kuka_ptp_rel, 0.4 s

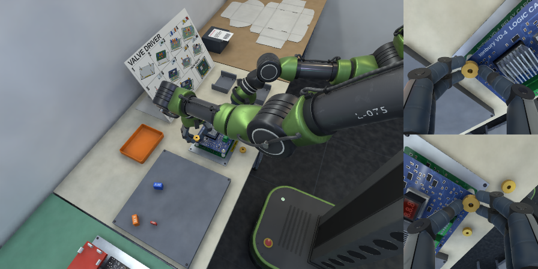R joints -18 -7 97 16 -53 154, 454 -75 49, -1 0 -100, -79 -62 1, 16, tips 0 -18 146, 12 16 147, -12 13 147. L joints -10 29 49 30 -105 51, 564 84 49, 0 1 -100, -77 -64 0, 17, tips 0 18 145, 12 -16 146, -12 -15 146. Torso joints 816. Base. Camera 283 507 766, 30 -50 -81, -88 -46 -5

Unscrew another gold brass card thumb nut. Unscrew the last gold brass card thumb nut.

R: PTP_REL {A1 4.25, A2 7.27, A3 -7.65, A4 15.11, A5 -28.40, A6 -44.99}
R: GRIP(0.0)
R: SET_thumb({thumb_x 0.0, thumb_y 8.3, thumb_z -3.3})
R: SET_index({index_x 0.0, index_y -5.7, index_z -1.5})
R: SET_middle({middle_x 0.0, middle_y -5.8, middle_z -1.3})
L: PTP_REL {A1 0.94, A2 -10.56, A3 16.08, A4 5.46, A5 23.81, A6 39.09}
L: GRIP(0.0)
L: SET_thumb({thumb_x 0.0, thumb_y -7.9, thumb_z -4.7})
L: SET_index({index_x 0.0, index_y 5.2, index_z -3.4})
L: SET_middle({middle_x 0.0, middle_y 6.1, middle_z -3.4})
